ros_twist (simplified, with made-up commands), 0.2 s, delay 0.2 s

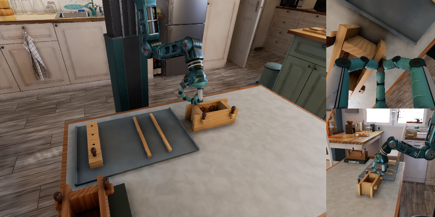R 451 -9 85, -1 0 -100, -93 36 1, 13, tips 0 -15 135, 13 7 136, -13 7 136. Base. Camera 898 -567 534, -62 53 -57, 64 77 2

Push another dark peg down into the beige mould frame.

twist: {linear: {x: 0.007, y: -0.074, z: 0.094}, angular: {x: -0.05, y: -0.25, z: -0.14}}
gripper: {position: 0.021}
thumb: {thumb_x: 0.000, thumb_y: -0.025, thumb_z: 0.000}
index: {index_x: 0.026, index_y: 0.013, index_z: 0.002}
middle: {middle_x: -0.023, middle_y: 0.013, middle_z: 0.002}
cmd_vel: {linear: {x: 0.000, y: 0.000}, angular: {z: 0.00}}
